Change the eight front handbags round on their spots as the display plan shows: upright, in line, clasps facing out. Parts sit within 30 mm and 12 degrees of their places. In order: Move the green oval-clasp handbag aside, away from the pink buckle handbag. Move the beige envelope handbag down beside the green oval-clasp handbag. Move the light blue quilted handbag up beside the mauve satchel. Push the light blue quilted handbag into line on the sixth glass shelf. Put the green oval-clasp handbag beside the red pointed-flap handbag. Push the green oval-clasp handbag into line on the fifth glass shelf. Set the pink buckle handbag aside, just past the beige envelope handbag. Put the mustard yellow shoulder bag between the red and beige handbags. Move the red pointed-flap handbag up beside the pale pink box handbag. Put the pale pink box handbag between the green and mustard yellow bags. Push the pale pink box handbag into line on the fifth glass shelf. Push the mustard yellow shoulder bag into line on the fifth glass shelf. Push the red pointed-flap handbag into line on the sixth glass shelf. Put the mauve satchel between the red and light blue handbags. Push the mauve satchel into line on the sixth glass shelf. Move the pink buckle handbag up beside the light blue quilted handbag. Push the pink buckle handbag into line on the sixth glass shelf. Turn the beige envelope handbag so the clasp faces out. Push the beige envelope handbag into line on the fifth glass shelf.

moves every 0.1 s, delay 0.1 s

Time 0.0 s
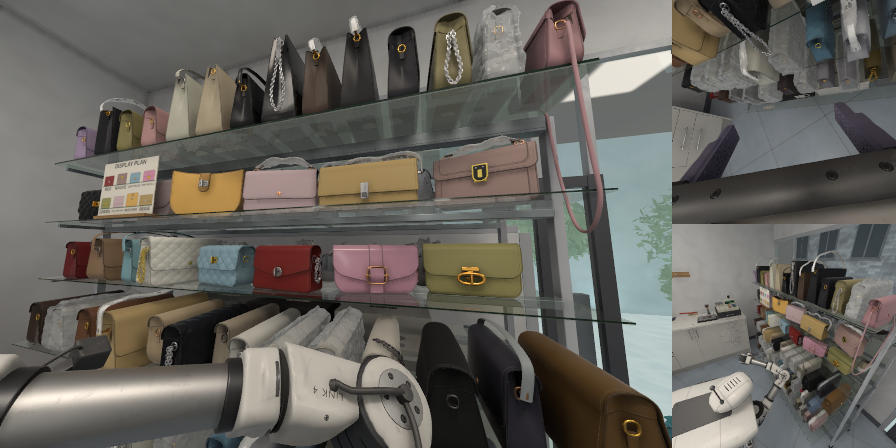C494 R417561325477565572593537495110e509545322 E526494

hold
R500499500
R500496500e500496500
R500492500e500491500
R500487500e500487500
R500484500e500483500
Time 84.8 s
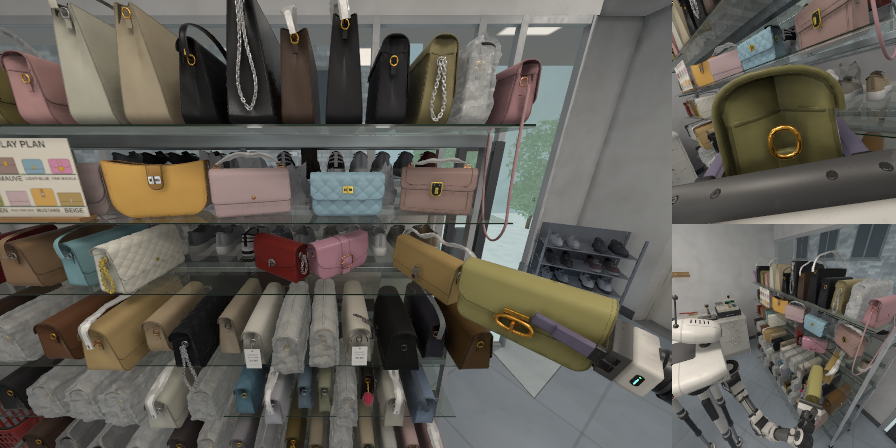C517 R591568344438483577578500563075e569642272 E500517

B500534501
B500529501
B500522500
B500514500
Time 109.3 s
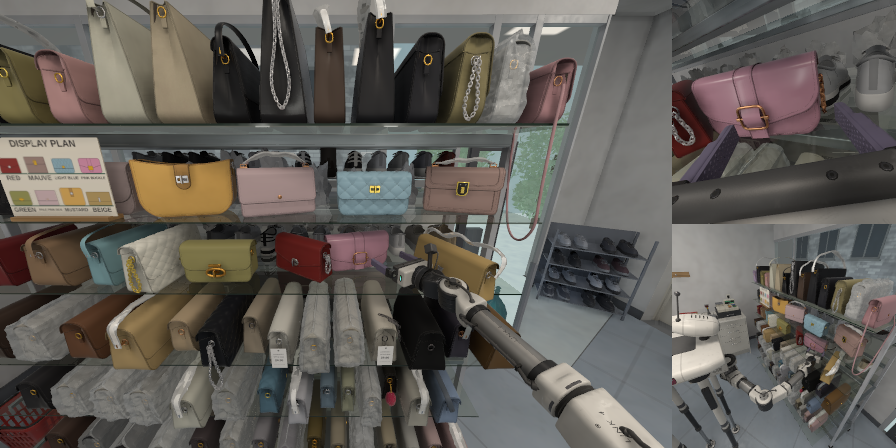C517 R538581423450500587587501550110e582588283 E500517

R491501520500498499500
R488501524500498499500
R489501522
R489500519
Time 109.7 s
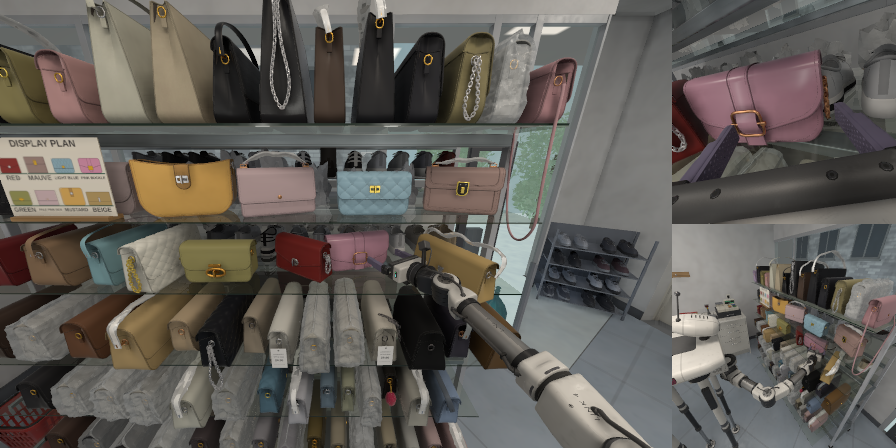C517 R535581429448501585585500552110e579588289 E500517

R490500517
R490500516
R491500515
R494500508
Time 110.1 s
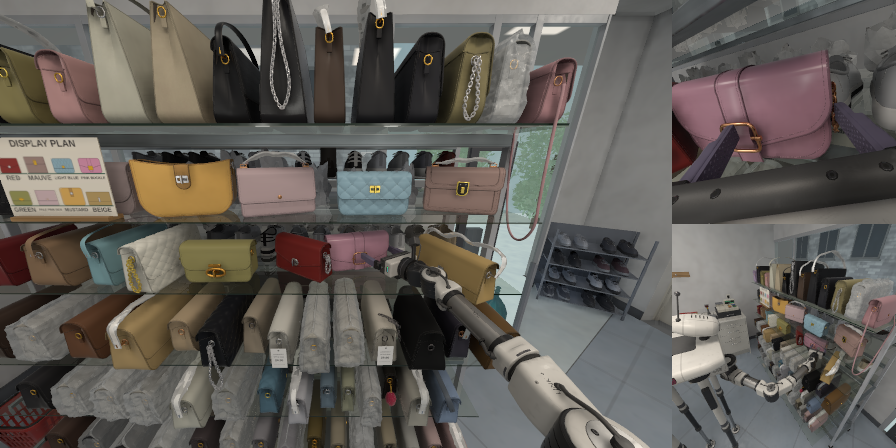C517 R529581438448500585585500552110e573589299 E500517

R496500500500500500500
R496501489
R495500481500499500500
R493499476500498500500
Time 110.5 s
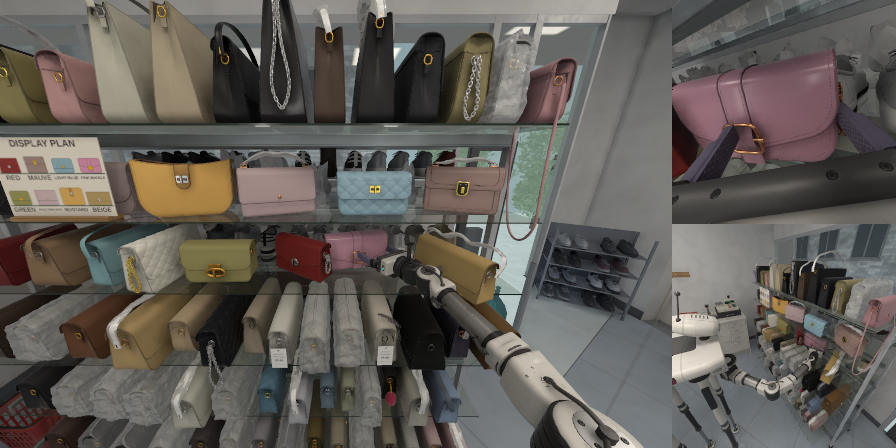C517 R528581436448500585585500552110e575588296 E500517

R491499476500497500500
R489500477500497500500
R489500477500496500500
R488500477500495500500
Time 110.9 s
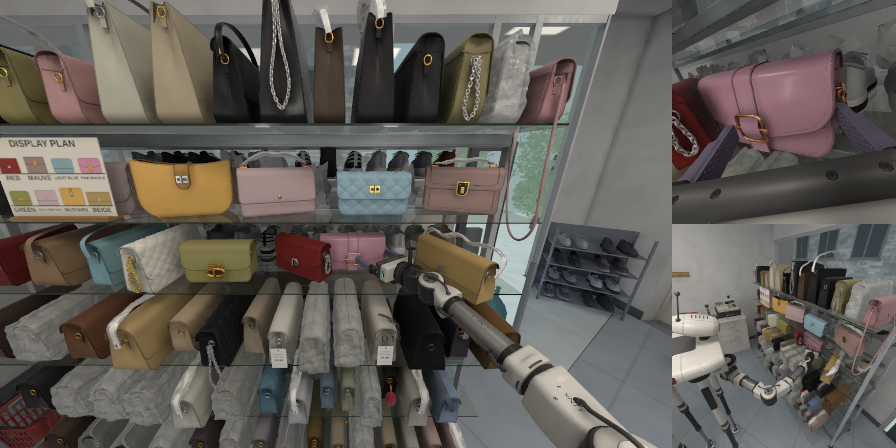C517 R524581426445500584584500555110e579588288 E500517

R487500477500494500500
R485500478500493500500
R485500479500492500500
R484500479500491500500
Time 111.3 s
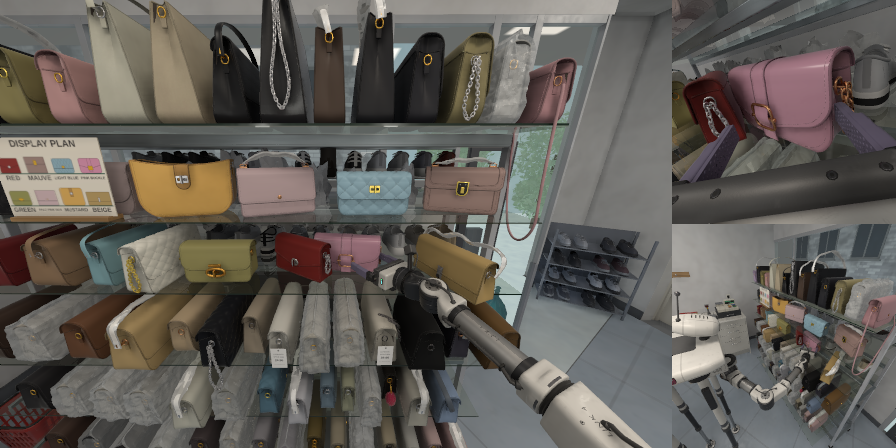C517 R520582418440500580580500560110e581589284 E500517

R488500480500491500500e504503492
R505499484501493500500e503506492
R525498492501495501500e503509492
R532495512503496503500e496515509
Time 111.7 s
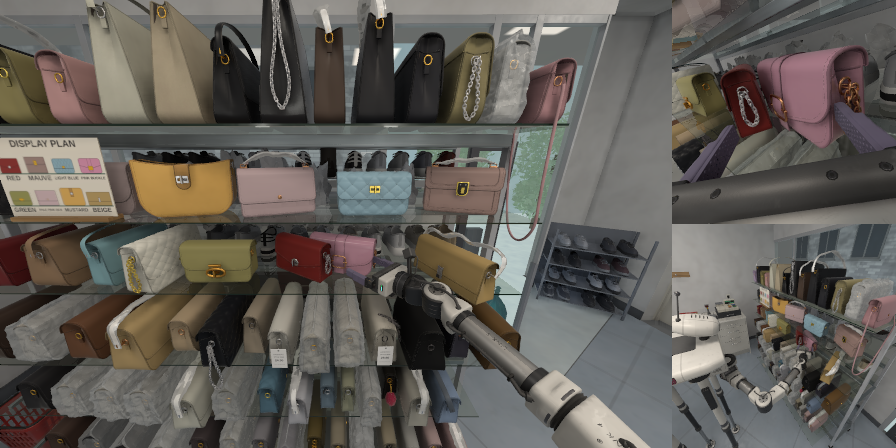C517 R517582410431500572572500569110e583591280 E500517

R525493528504496505500
R512496524
hold
hold
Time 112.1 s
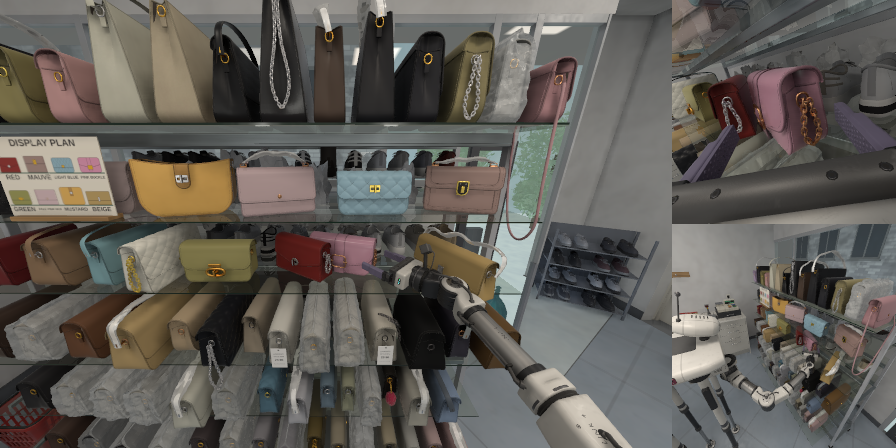C517 R527579417427494568569501573110e580596287 E500517

hold
R500500501
Re498512501
Re495525504
